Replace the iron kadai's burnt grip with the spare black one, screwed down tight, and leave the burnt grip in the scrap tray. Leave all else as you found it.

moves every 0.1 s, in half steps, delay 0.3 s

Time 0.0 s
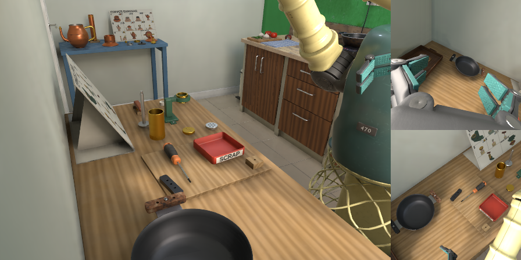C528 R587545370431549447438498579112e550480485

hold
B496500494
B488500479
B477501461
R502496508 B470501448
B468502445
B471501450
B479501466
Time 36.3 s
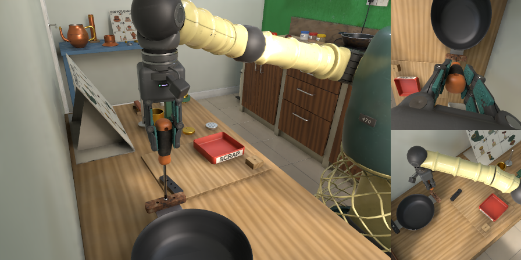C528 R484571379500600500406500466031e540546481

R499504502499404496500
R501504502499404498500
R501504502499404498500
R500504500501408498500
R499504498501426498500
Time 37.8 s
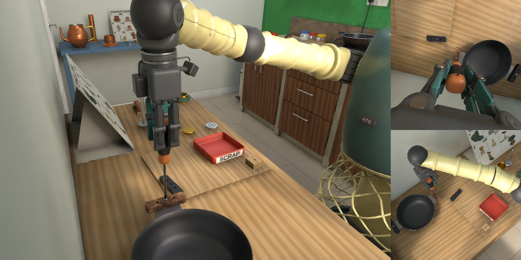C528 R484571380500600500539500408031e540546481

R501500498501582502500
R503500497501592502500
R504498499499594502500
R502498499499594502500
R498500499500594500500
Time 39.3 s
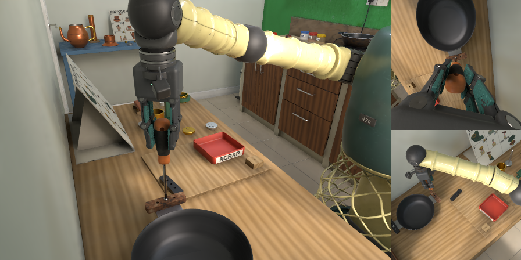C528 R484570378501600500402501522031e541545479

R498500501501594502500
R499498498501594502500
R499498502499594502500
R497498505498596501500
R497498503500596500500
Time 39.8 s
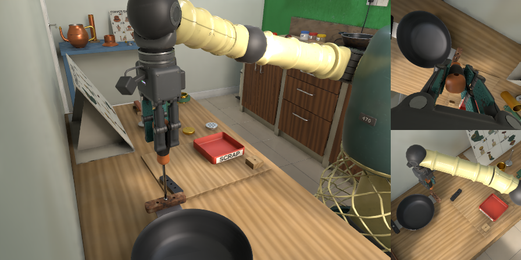C528 R483570379500600500454500589031e541546479

R502498499501594502500
R502498499501594502500
R499498502501594502500
R497500503500594500500
R502500501501590502500
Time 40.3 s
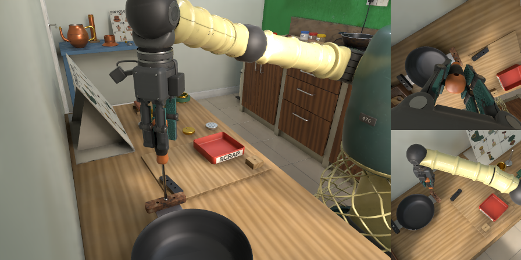C528 R483570379500600500540500592031e541545479

R502500501501572502500
R503500503499548502500
R502504501
R502506499500500500500
R498506501499480498500e500510494
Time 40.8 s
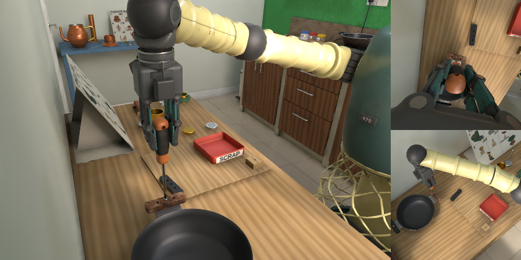C528 R483570380500600500594500534031e541544480

R498504499499462498500
R499504498499438498500
R502504493502416499500
R502504493502406499500
R501504498499404498500
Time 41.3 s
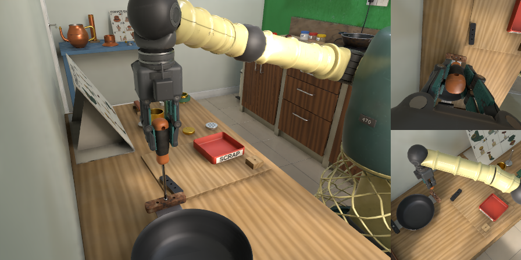C528 R483571380500600499592500539031e541546480

R498504499499404496500
R502504499499404498500
R503504497500404500500
R501504498499404498500
R498504501499406496500
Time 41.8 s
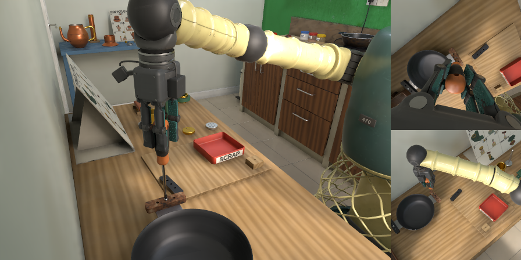C528 R483570379500600500534500594031e541545479

R502504499499406498500
R506504498500404500500e493512504
R502504499499404498500
R500504500499404496500
R500504500499404496500
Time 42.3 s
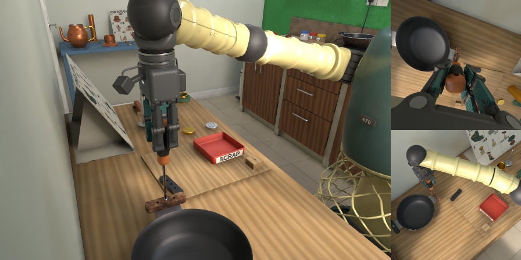C528 R484570379500600500450500587031e541545479

R502504499499404498500
R502504499499406498500
R502504501499406498500
R502504501499404498500
R502504501499404498500
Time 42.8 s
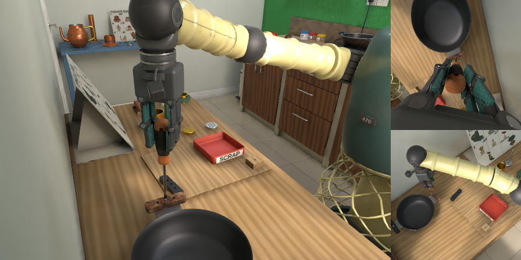C528 R484570379500600500401500517031e541546479

R502504501499404498500
R502504499501404498500
R500504500501404498500
R500504500501404498500
R497504503499406496500
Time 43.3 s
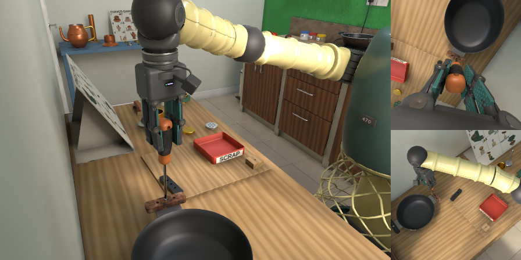C528 R484570379499600500424500435031e540546481

R497504503499406496500e496510501
R499504502499408498500
R501504498502426499500
R501504498502450499500
R502504499500474500500
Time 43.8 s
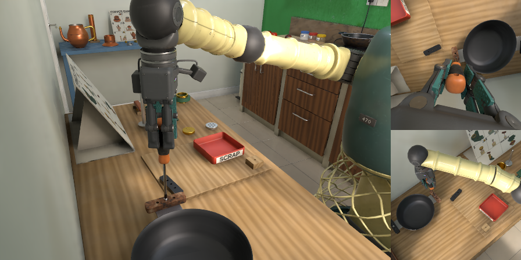C528 R484570380500600500501500400031e540547481

R500504500499490498500
hold
R499504498
hold
R500500500
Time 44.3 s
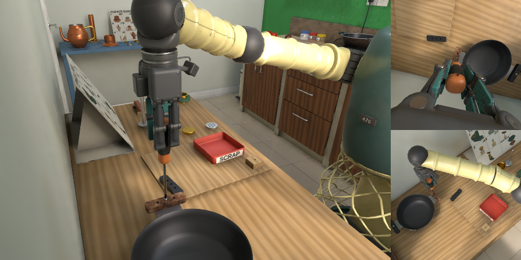C528 R484570380500600500540500408031e540547481

R502494499500502500500
R502494499500516500500
R500496500500536500500
R501500498501562502500
R503500497501582502500
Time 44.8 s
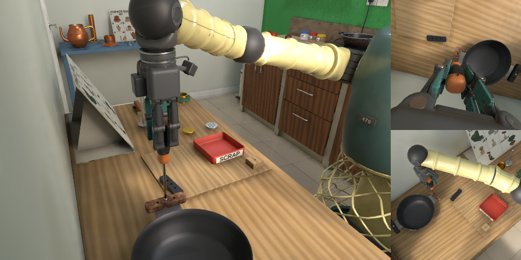C528 R484570380500600500539500408031e540547481

R506498498499592502500
R504498499499594502500
R498498499500594500500
R499498496500594500500e504506493
R503498495501594502500
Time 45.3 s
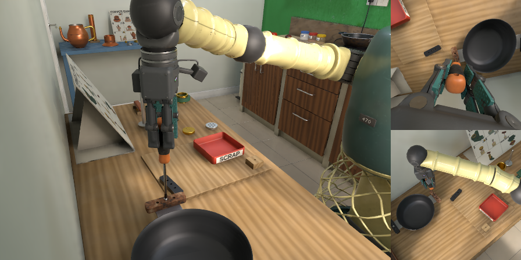C528 R484570380500600500489500401031e540546481

R499500498501594502500
R500500500499594502500
R502500499499594502500
R502498499499594502500
R498498499500594500500
